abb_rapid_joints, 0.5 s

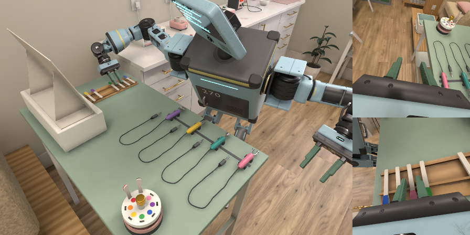R joints 106 124 -90 94 -36 91 -112, 204 -574 24, 18 72 -67, 97 -25 -1, 24. L joints 122 97 -66 124 -80 59 4, 475 401 172, 69 -32 -65, -43 -90 0, 47. Torso joints 308. Base. Camera 1007 271 685, -67 -39 -63, -50 86 0
T_ROB_R: MoveAbsJ [105.5,124.1,-89.9,94.4,-35.8,91.4,-112.0], vmax, fine, tool0;
T_ROB_R: g_MoveTo 24.1;
T_ROB_L: MoveAbsJ [122.3,97.1,-66.3,124.5,-80.4,59.3,4.5], vmax, fine, tool0;
T_ROB_L: g_MoveTo 47.5;
Set_torso [307.9];
Set_base [0.0,0.0,0.0];

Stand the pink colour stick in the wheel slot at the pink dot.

T_ROB_R: MoveAbsJ [105.4,123.8,-90.0,94.0,-35.5,91.8,-112.0], vmax, fine, tool0;
T_ROB_R: g_MoveTo 0.1;
Set_base [0.0,0.1,0.0];
